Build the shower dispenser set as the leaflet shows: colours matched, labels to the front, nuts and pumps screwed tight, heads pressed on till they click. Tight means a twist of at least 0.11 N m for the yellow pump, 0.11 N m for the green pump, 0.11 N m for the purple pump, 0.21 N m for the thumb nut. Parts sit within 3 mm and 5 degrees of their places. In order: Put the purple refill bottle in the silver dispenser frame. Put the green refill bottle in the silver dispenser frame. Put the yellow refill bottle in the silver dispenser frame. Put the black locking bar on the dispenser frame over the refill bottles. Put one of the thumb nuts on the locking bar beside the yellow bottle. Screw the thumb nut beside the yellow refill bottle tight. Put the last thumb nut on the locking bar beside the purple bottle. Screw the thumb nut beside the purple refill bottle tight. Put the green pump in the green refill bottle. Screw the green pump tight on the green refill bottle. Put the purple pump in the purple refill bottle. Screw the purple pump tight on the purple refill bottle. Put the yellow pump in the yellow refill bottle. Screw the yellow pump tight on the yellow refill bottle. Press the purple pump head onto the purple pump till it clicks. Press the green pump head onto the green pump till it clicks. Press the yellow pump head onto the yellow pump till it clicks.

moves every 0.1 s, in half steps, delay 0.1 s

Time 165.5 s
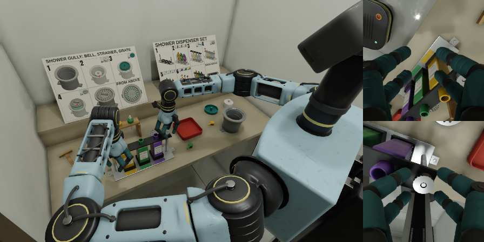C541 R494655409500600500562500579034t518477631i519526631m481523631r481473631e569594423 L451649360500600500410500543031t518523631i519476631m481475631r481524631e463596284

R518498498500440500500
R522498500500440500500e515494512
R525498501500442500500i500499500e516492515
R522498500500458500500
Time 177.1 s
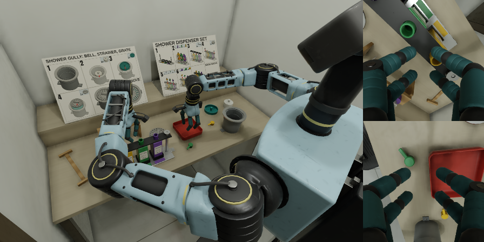C541 R519658428500600500457500590031t518476631i519524631m481524631r481476631e594593437 L456644391500600500476500403018t519517631i519483631m481483631r481517631e469598316

B534498486
B541497483
B544497482
B542497482
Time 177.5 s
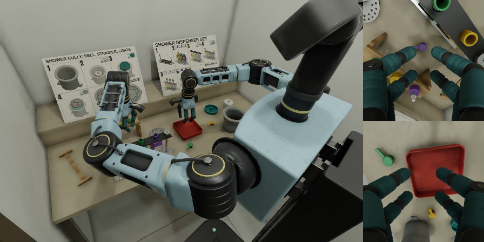C541 R514659442501600500461500592031t518476631i519524631m481524631r481476631e590594446 L449645408500600500472500404018t519517631i519483631m481483631r481517631e461598330

B537497484
B528498488
B516499493
hold
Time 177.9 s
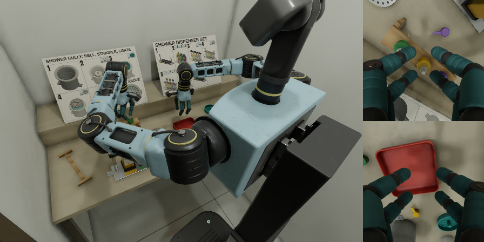C541 R510659456500600500465500594031t518476631i519524631m481524631r481476631e587593458 L443644425500600500468500405018t519517631i519483631m481483631r481517631e451598347

hold
hold
hold
hold
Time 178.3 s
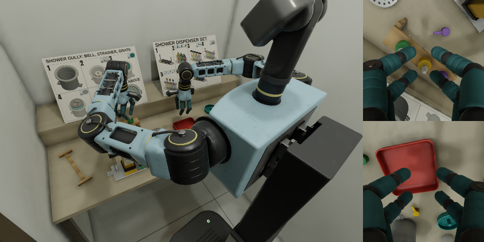C541 R511658456500600500465500594031t518476631i519524631m481524631r481476631e586593459 L444644424500600500468500405018t519517631i519483631m481483631r481517631e450598348

hold
hold
hold
hold
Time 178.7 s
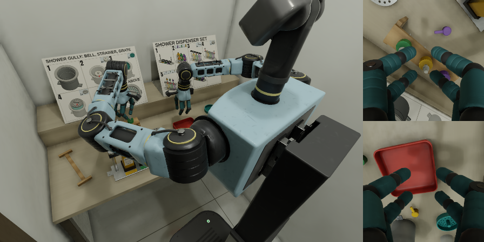C541 R510659456500600500465500594031t518476631i519524631m481524631r481476631e586594459 L443644425500600500468500405018t519517631i519483631m481483631r481517631e450598349

hold
hold
L502502505500490500500
L504504512500476500500
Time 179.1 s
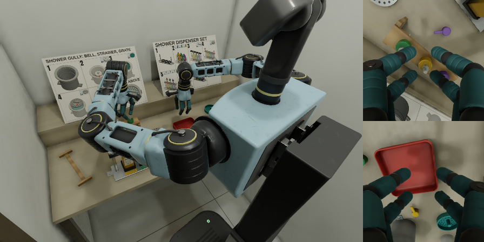C541 R510659456500600500465500594031t518476631i519524631m481524631r481476631e586593459 L444644425500600500468500405018t519517631i519483631m481483631r481517631e450598349

L507510526500454500500
L509516538500434500500
L510522545502424501500
L511528543501424503500
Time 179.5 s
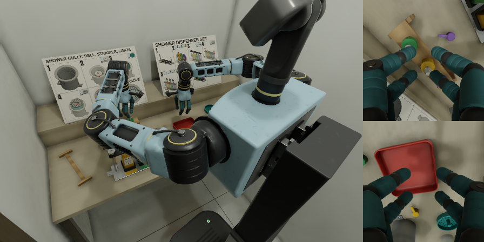C541 R510659456500600500465500594031t518476631i519524631m481524631r481476631e586593459 L444646429501600500492500400018t519517631i519483631m481483631r481517631e452599352

L510526534501440503500
L507522520501460503500
L504514510502478501500
hold
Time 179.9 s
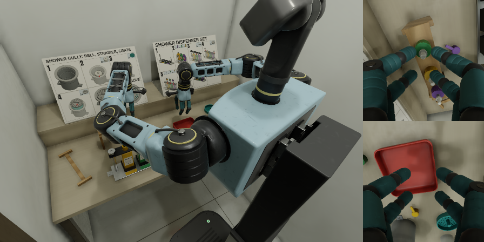C541 R510659456500600500465500594031t518476631i519524631m481524631r481476631e586593459 L445650435500600500522500403018t519517631i519483631m481483631r481517631e457600358

hold
hold
hold
L503510497500490500500
L504522495500480500500
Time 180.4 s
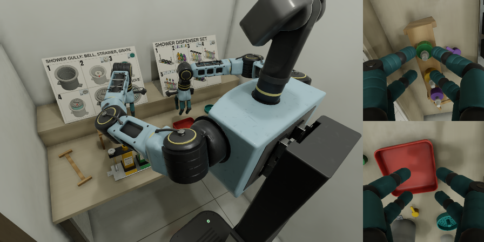C541 R510659456500600500465500594031t518476631i519524631m481524631r481476631e586593459 L445651435500600500525500403018t519517631i519483631m481483631r481517631e458600359

L504542495500472500500
L504556495500470500500
L503554497500478500500
L501546496
